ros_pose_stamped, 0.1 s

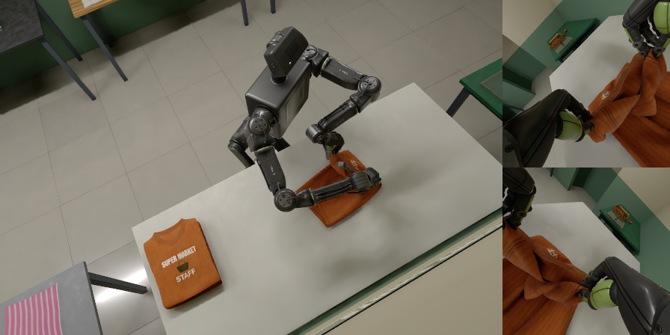R 509 -103 145, -1 -1 -100, 28 96 -2, 0, tips 16 39 124, 21 52 126, 4 56 125, -12 48 122, -28 49 109. L 325 -23 146, 0 -1 -100, -62 -78 1, 0, tips 16 -39 125, 21 -54 127, 4 -54 125, -13 -48 122, -28 -49 110. Base. Camera 521 -775 1479, -33 32 -89, 84 54 -12
right_pose: {position: {x: 0.5090, y: -0.1026, z: 0.1451}, orientation: {x: -0.139, y: -0.990, z: 0.007, w: 0.006}}
right_gripper: {position: 0.0000}
right_thumb: {thumb_x: 0.0157, thumb_y: 0.0391, thumb_z: 0.1244}
right_index: {index_x: 0.0212, index_y: 0.0522, index_z: 0.1261}
right_middle: {middle_x: 0.0041, middle_y: 0.0555, middle_z: 0.1247}
right_ring: {ring_x: -0.0122, ring_y: 0.0479, ring_z: 0.1218}
right_little: {little_x: -0.0275, little_y: 0.0493, little_z: 0.1094}
left_pose: {position: {x: 0.3251, y: -0.0229, z: 0.1459}, orientation: {x: 0.944, y: -0.331, z: 0.000, w: 0.005}}
left_gripper: {position: 0.0000}
left_thumb: {thumb_x: 0.0155, thumb_y: -0.0392, thumb_z: 0.1246}
left_index: {index_x: 0.0206, index_y: -0.0541, index_z: 0.1267}
left_middle: {middle_x: 0.0044, middle_y: -0.0540, middle_z: 0.1249}
left_ring: {ring_x: -0.0129, ring_y: -0.0479, ring_z: 0.1217}
left_little: {little_x: -0.0280, little_y: -0.0491, little_z: 0.1096}
base: {forward: 0.0000, left: 0.0000, turn_left: 0.000}

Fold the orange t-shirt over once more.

right_pose: {position: {x: 0.5155, y: -0.0901, z: 0.1459}, orientation: {x: -0.140, y: -0.990, z: 0.006, w: 0.004}}
right_thumb: {thumb_x: 0.0194, thumb_y: 0.0704, thumb_z: 0.1091}
right_index: {index_x: 0.0193, index_y: 0.0334, index_z: 0.1174}
right_middle: {middle_x: 0.0045, middle_y: 0.0482, middle_z: 0.1212}
right_ring: {ring_x: -0.0128, ring_y: 0.0481, ring_z: 0.1216}
right_little: {little_x: -0.0274, little_y: 0.0492, little_z: 0.1094}
left_pose: {position: {x: 0.3316, y: -0.0114, z: 0.1469}, orientation: {x: 0.944, y: -0.330, z: 0.001, w: 0.005}}
left_thumb: {thumb_x: 0.0189, thumb_y: -0.0713, thumb_z: 0.1087}
left_index: {index_x: 0.0190, index_y: -0.0330, index_z: 0.1175}
left_middle: {middle_x: 0.0047, middle_y: -0.0459, middle_z: 0.1209}
left_ring: {ring_x: -0.0126, ring_y: -0.0476, ring_z: 0.1212}
left_little: {little_x: -0.0279, little_y: -0.0495, little_z: 0.1096}
base: {forward: -0.0061, left: -0.0102, turn_left: 0.000}
